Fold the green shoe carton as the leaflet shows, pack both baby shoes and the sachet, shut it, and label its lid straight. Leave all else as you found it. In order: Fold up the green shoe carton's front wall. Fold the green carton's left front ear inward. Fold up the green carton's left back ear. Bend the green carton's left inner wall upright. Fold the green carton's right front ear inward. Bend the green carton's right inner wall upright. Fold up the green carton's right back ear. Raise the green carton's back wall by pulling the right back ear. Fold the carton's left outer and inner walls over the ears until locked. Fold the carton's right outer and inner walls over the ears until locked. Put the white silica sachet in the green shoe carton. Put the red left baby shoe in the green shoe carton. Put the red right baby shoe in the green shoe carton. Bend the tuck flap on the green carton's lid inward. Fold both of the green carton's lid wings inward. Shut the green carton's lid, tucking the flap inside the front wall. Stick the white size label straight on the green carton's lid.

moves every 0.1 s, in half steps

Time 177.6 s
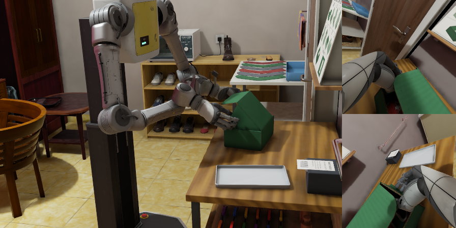C518 R561642662589539522513526404033t514526634i525575635m506574636r488573631e446626624 L582641708566545440438489423000t517459634i524444635m506443634r489446631e517627801

Rt498490500i500509500m500510500r500512500 Lt500487495
Rm500508500 Lt500487496
Rt500497500m500504500 Lt500487496r500501500
Lt500487495
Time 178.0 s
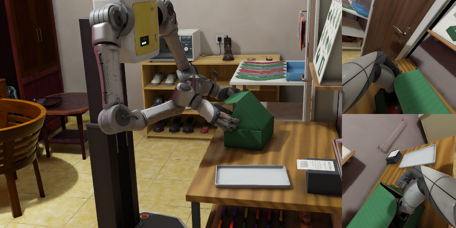C518 R561642662589539522513526404054t513515634i525585635m506586636r488586631e446626624 L582641708566545440438489423000t517460634i525445635m506443634r489447631e517627801

Lt500486495
Lt500487495r500502499
R493496499 Lt500487495
R460482496504498498500e445508515 Lt500487495
R429466487508494499500e394512528 Lt500486495
R426460461513486506500e382498511 Lt500486495
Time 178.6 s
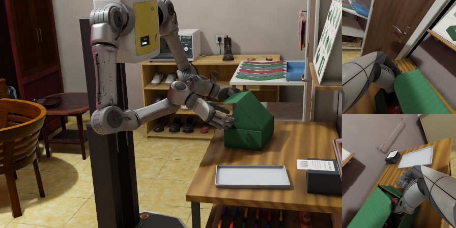C518 R554639661589538525514529405055t513515634i525586635m506586636r488586631e435627627 L582641708566545440437489423000t517460634i525445635m506443634r489447631e517627801

R445462441515480510500e403480481 Lt500486495
R468466447505474509500e441474465 Lt500486495
R487470469489472507500e474476462 Lt500486495
R501472493478474503500e501480460 Lt500486495
